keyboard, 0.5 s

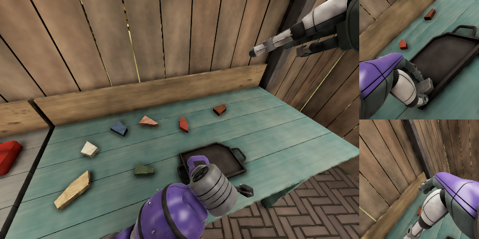R 174 66 278, -49 56 67, 80 -2 60, 96, tips 15 -12 123, 24 105 124, 6 106 125, -10 40 66. L 69 468 217, 0 100 2, 8 2 -100, 28, tips 15 -24 125, 23 -65 126, 6 -68 125, -10 -42 56. Base. Head 10 42. Camera 500, 0 67 74, 100 0 0

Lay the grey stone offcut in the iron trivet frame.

L> f1 z7 thumb -1 13 2 index 1 -9 1 middle 0 -9 2
